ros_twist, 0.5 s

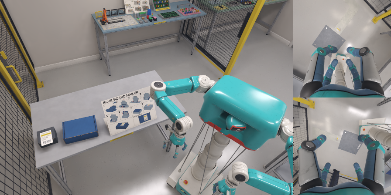R 455 -180 1184, 14 0 -99, -63 77 -9, 100, tips 0 -57 123, 57 0 123, 0 57 123, -57 0 123. L 506 143 1146, 33 0 -94, 82 -50 28, 36, tips 0 24 123, 25 0 123, 0 -25 123, -24 0 123. Base. Camera 992 11 2185, -53 -42 -74, -66 75 5

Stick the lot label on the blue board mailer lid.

right_twist: {linear: {x: 0.004, y: -0.001, z: 0.002}, angular: {x: 0.00, y: 0.00, z: 0.00}}
right_gripper: {position: 0.101}
right_thumb: {thumb_x: 0.000, thumb_y: 0.000, thumb_z: 0.000}
right_index: {index_x: 0.000, index_y: 0.000, index_z: 0.000}
right_middle: {middle_x: 0.000, middle_y: 0.000, middle_z: 0.000}
right_ring: {ring_x: 0.000, ring_y: 0.000, ring_z: 0.000}
left_twist: {linear: {x: 0.004, y: -0.002, z: 0.002}, angular: {x: 0.01, y: 0.00, z: 0.00}}
left_gripper: {position: 0.036}
left_thumb: {thumb_x: 0.000, thumb_y: 0.000, thumb_z: 0.000}
left_index: {index_x: 0.000, index_y: 0.000, index_z: 0.000}
left_middle: {middle_x: 0.000, middle_y: 0.000, middle_z: 0.000}
left_ring: {ring_x: 0.000, ring_y: 0.000, ring_z: 0.000}
cmd_vel: {linear: {x: 0.244, y: -0.009}, angular: {z: -0.553}}
